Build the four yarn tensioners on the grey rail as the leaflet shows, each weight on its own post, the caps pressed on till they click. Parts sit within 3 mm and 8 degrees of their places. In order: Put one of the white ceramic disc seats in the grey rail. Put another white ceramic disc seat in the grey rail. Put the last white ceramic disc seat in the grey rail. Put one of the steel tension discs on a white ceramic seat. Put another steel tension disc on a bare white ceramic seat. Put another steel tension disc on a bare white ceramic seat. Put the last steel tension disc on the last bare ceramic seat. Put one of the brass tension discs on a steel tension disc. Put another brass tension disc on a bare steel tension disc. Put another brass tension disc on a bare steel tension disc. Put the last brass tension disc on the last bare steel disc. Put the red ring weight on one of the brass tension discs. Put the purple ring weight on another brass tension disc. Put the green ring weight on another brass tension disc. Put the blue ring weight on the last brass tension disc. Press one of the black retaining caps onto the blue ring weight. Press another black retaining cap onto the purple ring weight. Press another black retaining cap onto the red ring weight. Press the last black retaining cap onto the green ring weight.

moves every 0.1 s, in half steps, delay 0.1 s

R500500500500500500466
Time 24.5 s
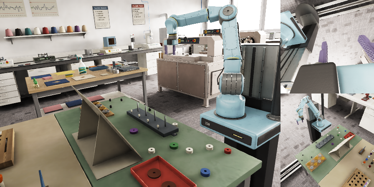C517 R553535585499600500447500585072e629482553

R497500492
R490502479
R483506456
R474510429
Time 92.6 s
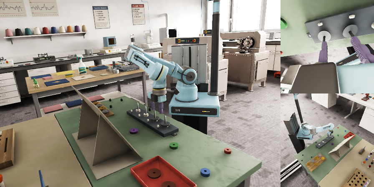C517 R515593478500600500448500585056e487525553

R414506565e480506582
R414510565e487504579
R416512565e491504576
R414512565e494508572
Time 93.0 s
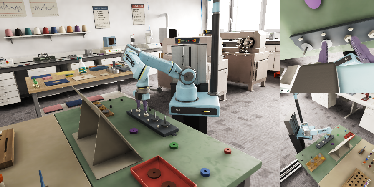C517 R496594492500600500447500585056e483525571

R414512565e496506566
R416514565e497510562
R416514565
R414516565
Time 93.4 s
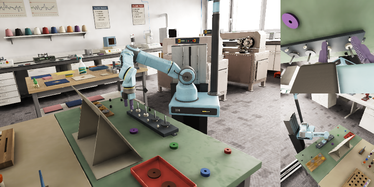C517 R477597506500600500447500585056e482527586

R414516565
R414516567
R416516565500500500500
R418516561e496522532
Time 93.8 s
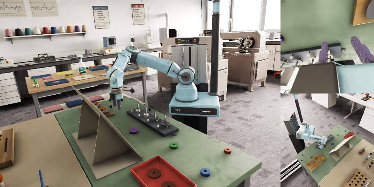C517 R458600521500600500447500585056e482530597

R430516552e495524524
R445516544
R467512526
R483508512
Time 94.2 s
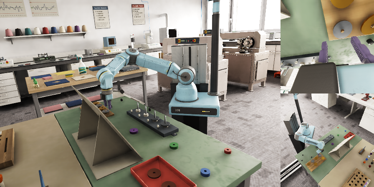C517 R442604533500600500447501585056e481534602

R494506503
hold
hold
hold
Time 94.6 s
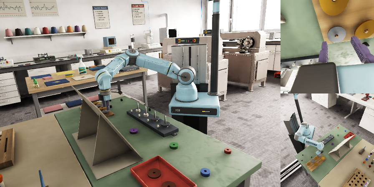C517 R440605534500600500447500585056e481535603

hold
R496508498
R493516493
R495524493
R498526498
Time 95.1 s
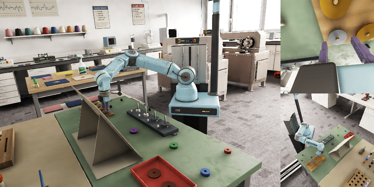C517 R439607533500600500447500585056e480537602

R498518504
R495508506
hold
hold
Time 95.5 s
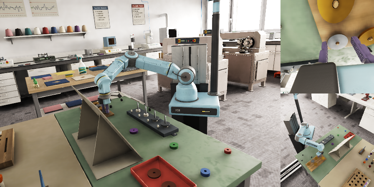C517 R438611534500600500447500585056e479539602

R500500500500500500483
hold
hold
hold
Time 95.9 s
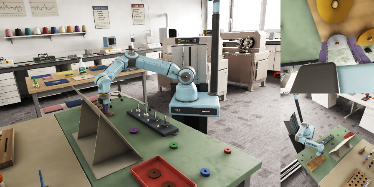C517 R438611534500600500447500585048e479539602

hold
hold
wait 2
R500490500
R504478498
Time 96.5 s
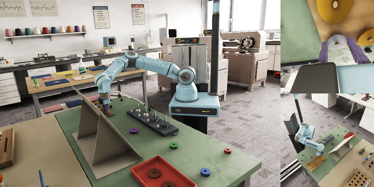C517 R438611534500600500447500585047e479539602

R517466494
R534460486
R561462475
R583466465
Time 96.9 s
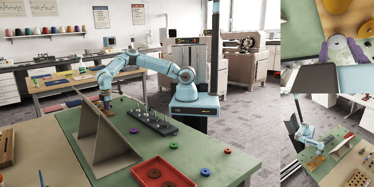C517 R442604532500600500448500585047e481534602

R593470462e510474497
R593474462
R593476462
R597476461
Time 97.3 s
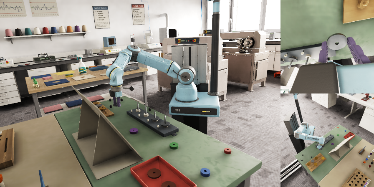C517 R461598525500600500448500585047e484528601

R597478459
R595482461e501486470
R593486460e498492466
R591492462e499492460
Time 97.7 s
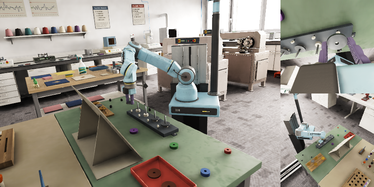C517 R483593516500600500448500585047e485522596

R578498467e499494460
R561504475e496500465
R536508486
R515510494
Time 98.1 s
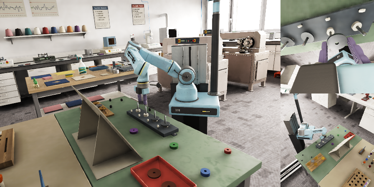C517 R500592509500600500447500585047e485521587

R506510499
R502508498
hold
hold
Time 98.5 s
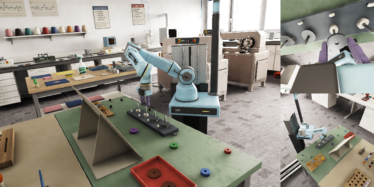C517 R502594508500600500447500585047e484522586

R500500500
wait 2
R500504500
R500510500
R502514500
R502520500
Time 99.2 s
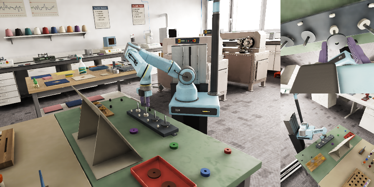C517 R502596508500600500447500585047e484523585

R500530500
R500538500
R500542500
R500540500
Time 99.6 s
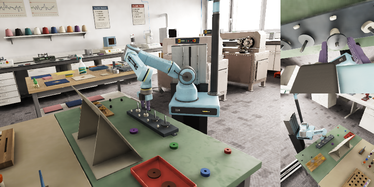C517 R502602508500600500447500585047e482527584

R500528500
R500516500
R500506500
hold
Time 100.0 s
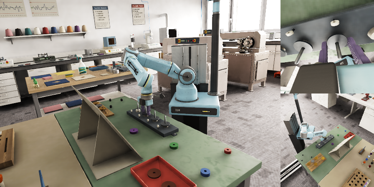C517 R502609508500600500447500585047e480531582

hold
R500500500500500500510
R500500500500500500509
hold
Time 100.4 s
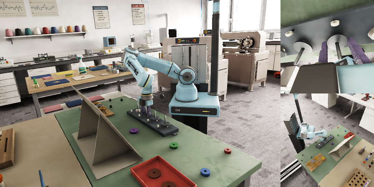C517 R502609508500600500447500585051e480531582

hold
R500500498
R502498496
R502488496
R500470498e505488507
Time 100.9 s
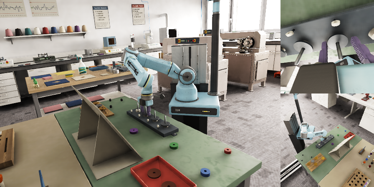C517 R503609508500600500447500585056e480530582

R496450502
R489430509
R471434523
R443462542
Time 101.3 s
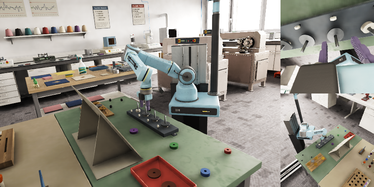C517 R502598508500600500447500585056e483524585

R421488553e510498568
R415498561e508508567
R419504559e507508559
R419508559e508508551
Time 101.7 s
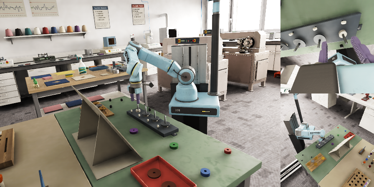C517 R486593519500600500447500585056e486522599

R417510559e507512547
R419512559
R419514557
R419514557
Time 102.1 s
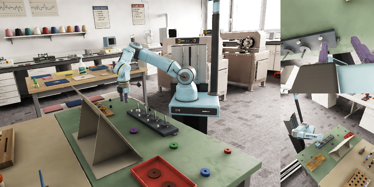C517 R468595532500600500447500585056e488525609

R419514557
R419516557
R419518559e496526520
R419516557e492528513
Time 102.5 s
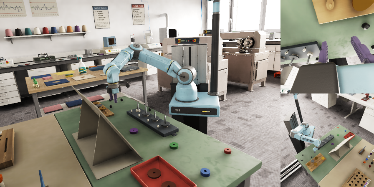C517 R450598545500600500447500585056e488528615

R419516557
R421516557
R430516550
R443516540
